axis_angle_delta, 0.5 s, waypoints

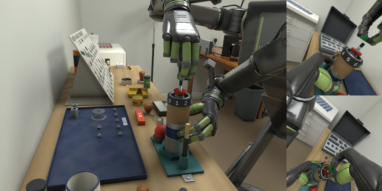R 519 26 223, 1 -1 -100, 45 90 0, 19, tips 16 29 124, 24 63 125, 7 63 125, -10 42 56, -22 41 51. L 519 24 75, 90 -23 -37, -25 -97 0, 47, tips 15 -16 124, 24 -79 126, 6 -79 125, -10 -43 56, -22 -42 50. Base. Camera 859 405 350, -49 -80 -35, -86 51 3

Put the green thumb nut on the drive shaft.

right position: 0.1 -0.1 -0.4; rotation: 0.44 0.17 -0.88 0.1; gripper: 0.4; thumb: 0.1 1.5 -0.5; index: -0.1 -0.8 -0.2; middle: 0.0 -0.9 -0.3; ring: 0.0 0.0 0.1; little: 0.1 -0.1 0.1
left position: -0.1 0.0 0.0; rotation: -0.73 -0.49 -0.48 0.1; gripper: 3.3; thumb: 0.2 -3.1 -0.8; index: -0.2 1.7 -0.3; middle: 0.0 1.7 -0.5; ring: 0.0 0.1 0.0; little: 0.0 0.0 0.0
